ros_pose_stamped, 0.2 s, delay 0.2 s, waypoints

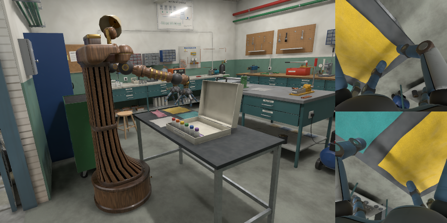R 803 -69 91, 0 0 -100, 1 100 0, 136, tips 0 -82 179, 146 0 157, 0 74 179, -142 0 161. L 806 162 90, 0 0 -100, 1 100 0, 41, tips 0 30 179, 146 0 157, 0 -30 179, -146 0 157. Base. Camera -444 -1877 590, 47 85 -26, 87 -49 -5
right_pose: {position: {x: 0.8029, y: -0.0691, z: 0.0908}, orientation: {x: 0.005, y: 1.000, z: 0.000, w: 0.000}}
right_gripper: {position: 0.1358}
right_thumb: {thumb_x: 0.0000, thumb_y: -0.0818, thumb_z: 0.1792}
right_index: {index_x: 0.1464, index_y: 0.0000, index_z: 0.1572}
right_middle: {middle_x: -0.0001, middle_y: 0.0736, middle_z: 0.1793}
right_ring: {ring_x: -0.1422, ring_y: 0.0001, ring_z: 0.1610}
left_pose: {position: {x: 0.8059, y: 0.1624, z: 0.0896}, orientation: {x: 0.006, y: 1.000, z: 0.000, w: 0.001}}
left_gripper: {position: 0.0405}
left_thumb: {thumb_x: 0.0000, thumb_y: 0.0301, thumb_z: 0.1793}
left_index: {index_x: 0.1456, index_y: 0.0000, index_z: 0.1574}
left_middle: {middle_x: -0.0003, middle_y: -0.0300, middle_z: 0.1788}
left_ring: {ring_x: -0.1457, ring_y: 0.0001, ring_z: 0.1573}
base: {forward: 0.0000, left: 0.0000, turn_left: 0.000}

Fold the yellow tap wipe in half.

right_pose: {position: {x: 0.8111, y: -0.0669, z: 0.0868}, orientation: {x: 0.006, y: 1.000, z: 0.000, w: 0.001}}
right_gripper: {position: 0.1072}
right_thumb: {thumb_x: 0.0000, thumb_y: -0.0689, thumb_z: 0.1792}
right_index: {index_x: 0.1458, index_y: 0.0000, index_z: 0.1573}
right_middle: {middle_x: -0.0001, middle_y: 0.0552, middle_z: 0.1793}
right_ring: {ring_x: -0.1458, ring_y: 0.0001, ring_z: 0.1578}
left_pose: {position: {x: 0.8129, y: 0.1585, z: 0.0856}, orientation: {x: 0.007, y: 1.000, z: 0.002, w: 0.002}}
left_gripper: {position: 0.0402}
left_index: {index_x: 0.1456, index_y: 0.0000, index_z: 0.1573}
left_middle: {middle_x: -0.0003, middle_y: -0.0302, middle_z: 0.1787}
left_ring: {ring_x: -0.1458, ring_y: 0.0001, ring_z: 0.1572}
base: {forward: 0.0002, left: 0.0000, turn_left: 0.000}
